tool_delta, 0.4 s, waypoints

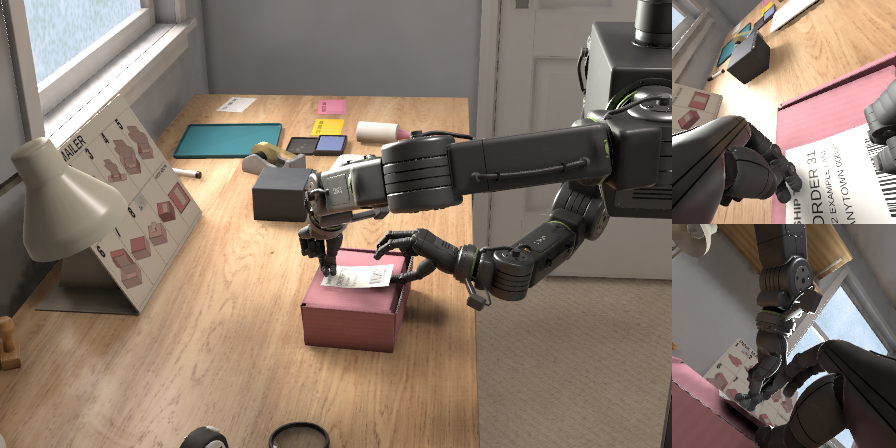R 69 737 1406, -85 47 23, -46 -88 12, 36, tips 13 12 104, 20 61 105, 6 61 105, -8 34 55, -18 33 50. L -28 758 1429, 1 100 -6, 28 -7 -96, 0, tips 12 -54 96, 17 -33 101, 4 -30 98, -8 -36 47, -19 -35 43. Base. Camera 1590, -1 43 90, 100 2 0

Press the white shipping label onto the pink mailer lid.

R499490482509500500499t500501500i499500500m500500500r500501501l500500500 L500501505500500500500t505488491i497508496m500502498r500500501l500500500 B500500500
